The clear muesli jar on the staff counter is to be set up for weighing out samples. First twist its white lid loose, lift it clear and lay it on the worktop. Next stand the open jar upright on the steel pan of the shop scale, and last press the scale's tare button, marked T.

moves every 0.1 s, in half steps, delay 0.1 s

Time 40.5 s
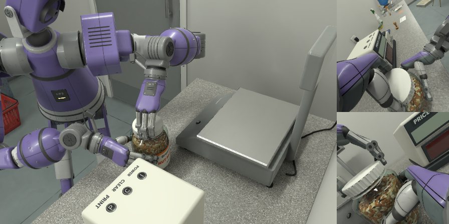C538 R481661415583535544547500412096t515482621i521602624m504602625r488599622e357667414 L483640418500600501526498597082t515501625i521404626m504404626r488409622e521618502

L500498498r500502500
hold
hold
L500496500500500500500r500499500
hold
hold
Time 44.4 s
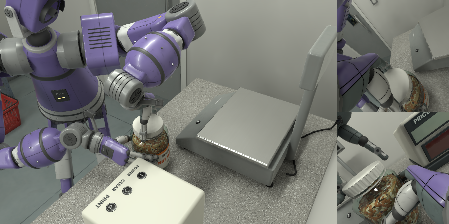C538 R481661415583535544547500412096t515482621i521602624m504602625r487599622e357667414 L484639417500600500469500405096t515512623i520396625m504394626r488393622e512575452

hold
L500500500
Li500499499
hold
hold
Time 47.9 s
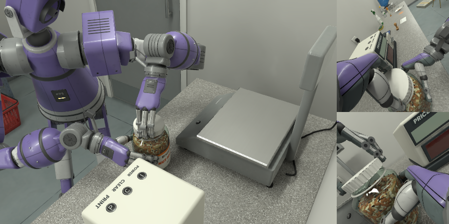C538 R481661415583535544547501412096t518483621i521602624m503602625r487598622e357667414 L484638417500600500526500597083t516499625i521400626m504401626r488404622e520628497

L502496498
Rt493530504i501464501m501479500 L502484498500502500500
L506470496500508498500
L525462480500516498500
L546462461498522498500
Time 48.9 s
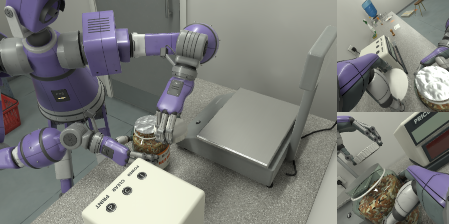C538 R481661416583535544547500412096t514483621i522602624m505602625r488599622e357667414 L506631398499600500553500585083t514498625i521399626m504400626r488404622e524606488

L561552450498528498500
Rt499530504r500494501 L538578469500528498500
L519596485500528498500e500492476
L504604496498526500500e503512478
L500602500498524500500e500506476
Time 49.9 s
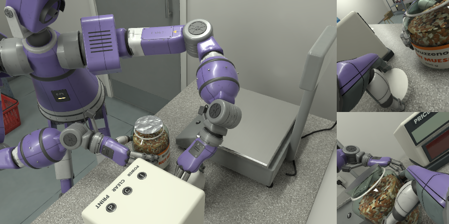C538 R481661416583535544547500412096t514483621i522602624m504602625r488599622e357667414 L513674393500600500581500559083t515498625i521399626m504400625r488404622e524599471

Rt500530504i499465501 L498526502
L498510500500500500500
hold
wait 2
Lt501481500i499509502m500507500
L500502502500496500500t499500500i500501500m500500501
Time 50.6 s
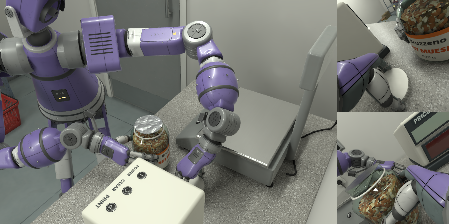C538 R481661416583535544547500412096t515483621i522602624m504602625r488599622e357667414 L512677392501600500582500557084t516498625i521399626m504400625r488404622e524599469

Lt500501500i500499500m500499500r500499500
L500502502500496502500t500501500i500499500m500499500r500498500
L500502500500496502500t500501501i500498500m500498500r500497500
L500500500500496500500t500502500m500497500r500496500
L500500500500496500500t500510499i500499500m500495500r500492500
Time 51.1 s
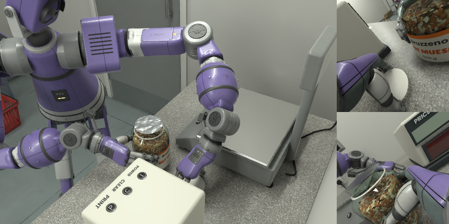C538 R481661416583535544547500412096t515483621i521602624m504602625r488599622e357667414 L513677393500600500580500560090t515502625i521396625m504398626r488401622e524599471

L500498500500496500500t500510498i500498500m500494500
L500488500r500495500
L498470500t500503499
L494442504m500501500
L491416509
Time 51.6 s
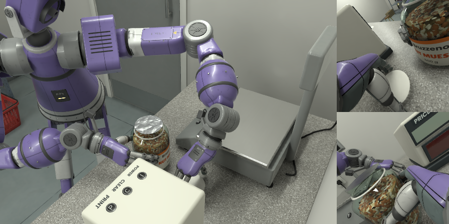C538 R481661415583534544547500412096t515483621i521602624m504602625r488599622e357667414 L512669393500600500579500562096t515512623i521395624m504393626r487393622e524599474

L487400513
L481392517
L473394522
L466398528
L453410541
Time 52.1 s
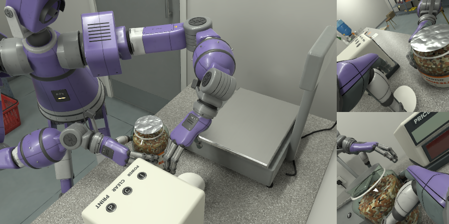C538 R481661416583534544547500412096t515483621i521602624m504602625r488599622e357667414 L507645398500600499579500562096t515512623i521395624m504393626r487393622e524600483

L437426554
L426448565
L420468569
L422488567
L432506559e492552527
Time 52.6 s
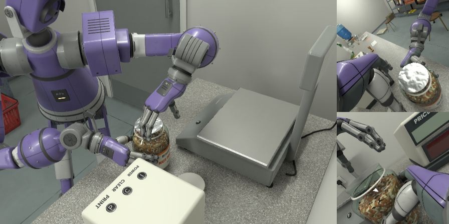C538 R481661416583534544547500412096t515483621i521602624m504602625r488599622e357667414 L487633415501600499579500562096t515512623i521395624m504393626r487393622e524615492

L456528537502500502500e491542523
L481542517
L494538504
L498526500
L498512500
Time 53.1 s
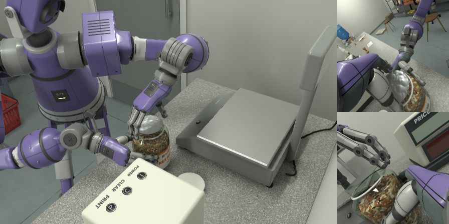C538 R481661416583535544547500412096t515483621i521602624m504602625r487599622e357667414 L483640419500600500578500562096t515512623i521395624m504393626r487393622e522623495

hold
hold
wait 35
Rt499521505i499476503m500485501r501496501 Lt500492501i500508501m500504499r500503500
Rt500506502i500493502m500496501r500499500 L500500500500502500500t500486501i500513501m500509499r500509500
Rt500499500i500501500m500501500r500501500 L500500500500504500500t500484501i500515501m500512500r500511500
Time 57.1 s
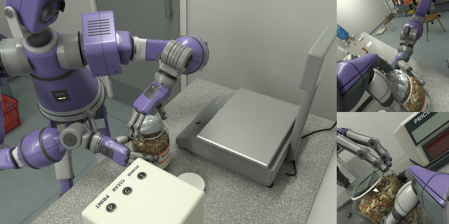C538 R481661416583534544547500412096t514482621i521602624m504602626r488599622e357667414 L483641419500600500579500561090t515505624i521402625m504398625r488397622e522623496

Ri500501500m500501500r500502500 L500500500500506500500t500487500i500513500m500513500r500511500
Rt501499499i500502500m500502500r500502500 Lt499500500i500501500m500513500r500511500
Rt501498498i500502500m500502500r500503500 L500500500500504500500t500491501i500505501m500500501r500507500
Rt501497497i500506498m500507497r500508498 L500498500500504500500t500475500i499513501m500502501
R498502498t501492495i500513493m500512494r500513495 L500500500500504500500t502459496i499520500m500506500
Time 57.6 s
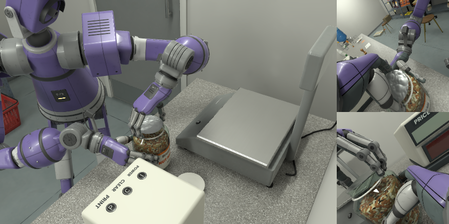C538 R481661416583534544547500412096t514475616i521609623m504608624r487606621e357667414 L484641419500600500581500558077t515499624i521408625m504406626r488411622e522622495

R488500493t501489492i500518488m500514491r500514492 L498500500500504500500t502457494i499523499m500510499
R473498486t504484487i500519486m500514490r500519487 L498498500t503459494i499524499r500505500
R450496471t500491491i500512489m500513490r500513490e449494493 L498486500i499525499m501511499r500506500
R429492459t499497496i500506494m500511491r500509493e429492493 L500466500500496500500
R417484455t499501500r500506495e417478483 L500434500500492500500
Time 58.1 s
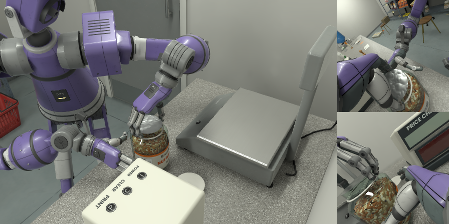C538 R472660410583534544547500412096t516462606i521629607m504627611r487626608e348666413 L484639419500600500582500558076t516497625i521407625m503406626r487411622e522620494

R413476454t497501500e410462474 L498406500500486500500
R421460457t499501500e418450469 L500388500500484498500
R433452462t500501500e434448472 L504390504500484500500
R450454473 L519396517500482500500
R469468484 L536412534500480500500
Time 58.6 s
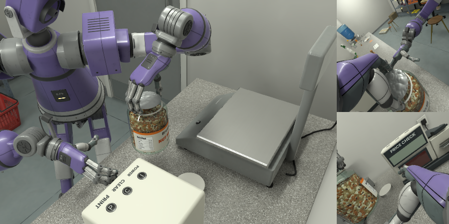C538 R453651400583534544547500412096t515464606i521630607m504631608r487631604e329655407 L485613420500600500573500568076t516497625i521407625m503406626r487412622e524608491

R488484495 L560444552500480500500
L576472563500480500500
L590490562500482500500
L595496550502482500500
L602498533502482500500
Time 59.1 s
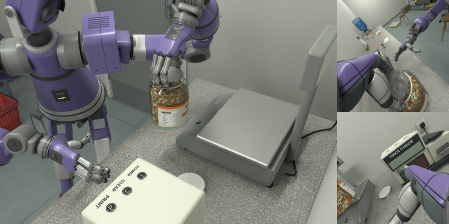C538 R451649400583534544547500412096t515464606i521630607m504631608r487631604e327654406 L504606433499600499561501580076t516497625i521407625m503406626r487412622e523617493

L608500523502484498500t500461494e499502508
R500500500 L609500513500484498500e499486516
L609498509502484498500e499474518
L609496507502484498500e501468510
L613496507500484498500e502466500
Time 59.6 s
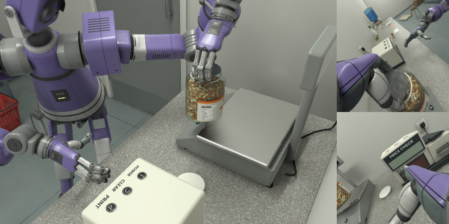C538 R451649400583534544547500412096t515464606i521630607m504631608r487631604e327653406 L532606437499600500548501588076t515497624i521407625m503406626r487412622e523614495

L613498507500482496500e503466488
L611498507500482496500e507458482
L605506505502484496500e503456480
L592516504502486498500
L560532502
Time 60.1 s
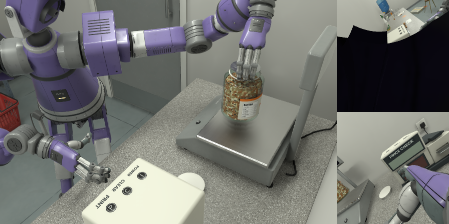C538 R451649400583534544547500412096t515464606i521630607m504631608r487631604e327654406 L559608438499600500535501594076t515497624i521407625m503406626r487412622e524604491

L526542500
L504536500
L500520500
L500506500
L500502500
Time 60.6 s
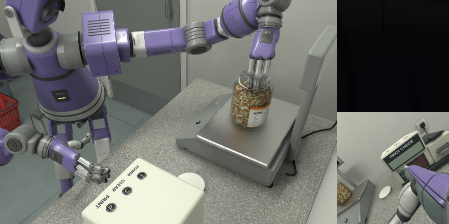C538 R451649400583534544547500412096t515464606i521630607m504631608r487631604e327654406 L562615439500600500534500594076t515497624i521407625m503406626r487411622e524608493

hold
hold
L500496500
hold
hold
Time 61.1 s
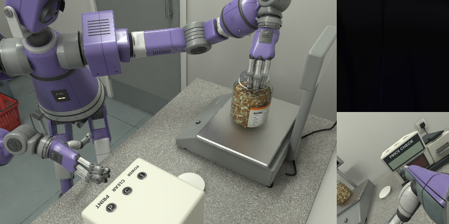C538 R451649400583534544547500412096t515464606i521630607m504631608r487631604e327654406 L562615439500600500534500594076t515497624i521407625m503406625r487412622e524608493

hold
L500500500t501465496i499523499m502510499
L500504500500502500500t500484500i499510501m501504500r500502500
L500504500500504500500t500501500i500499500m499500500r500499500
L500504500500504500500m499499500
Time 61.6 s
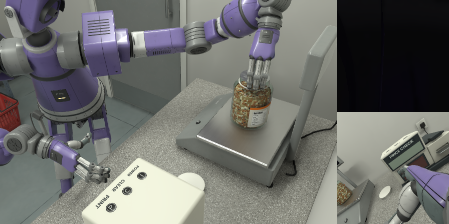C538 R451649400583534544547500412096t515464606i521630607m504631608r487631604e327654406 L562615438500600500535500594078t515499624i521406625m503405625r487411622e524607492

L500504500500504500500t500501500i500498500m500498500r500498500
L500502502500504500500t500501500i500498500m501498500r500497500
L500500500500504500500t500503500i500496500m501496500r500496500
L500498500500504500500t500510500i500492500m501490500r500488500
L500488500500504500500t501512499i500492499m500490500r501488500
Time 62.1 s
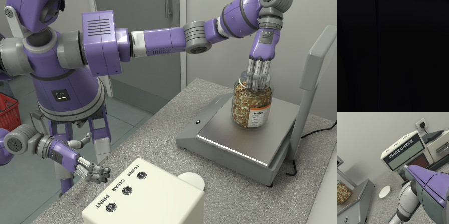C538 R451649400583534544547500412096t515464606i521630607m504631608r487631604e327654406 L562615439500600500539500592095t514507624i521398625m504397626r487401622e524607492

L496476502498504498500m500494500
L480468505496506496500r500494499
L465468510494508496500i500499500
L449474515494510498500e498524524
L425490523492510499500e493542541
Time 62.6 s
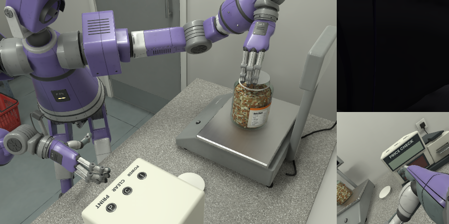C538 R451649400583534544547500412096t515464606i521630607m504631608r487631604e327653406 L556608440502600496544503590096t515513623i521394624m504393626r487393621e524608494

L404506530492512497500t500499500e484564555
L394526533490512497500e476576562
L398540531490514497500e467568570
L410562526488514499500e455560583
L427584521488516499500e444554592
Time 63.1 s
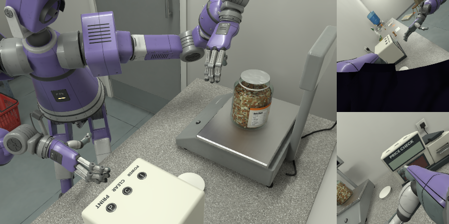C538 R451649400583534544547500412096t515464606i521630607m504631608r487631604e327653406 L530618448506599486555509583096t515512623i521394624m504393626r487393621e517625511

L449600517490514499500e439552582
L463608512490514497500e438558564
L473610510490514497500e441560546
L478600507490512499500
L482574505494508498500
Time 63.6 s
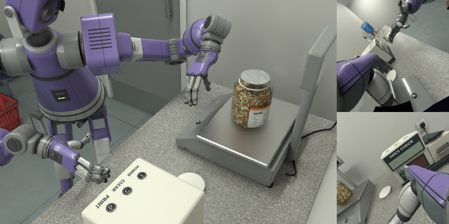C538 R451649400583534544547500412096t515464606i521630607m504631608r487631604e327654406 L522642451506597477564514576096t515512623i521394624m504393626r487393621e502639526

L488548503496504498500
L494522500498502500500
hold
hold
hold
hold
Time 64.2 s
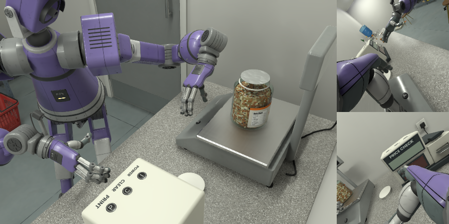C538 R451649400583534544547500412096t515464606i521630607m504631608r487631604e327654406 L520648451506597475565515574096t515512623i521394624m504393626r487393621e498643528

Lt506498501i500497499m500499500
Lt535474502i501491496m500491498r500496499
Lt557444488i503475486m500477494r499488496
Lt551418468i505470479m501464484r497472485
Lt513412453i505470475m501469483r496469480
Lt486436462i503484485m501478484
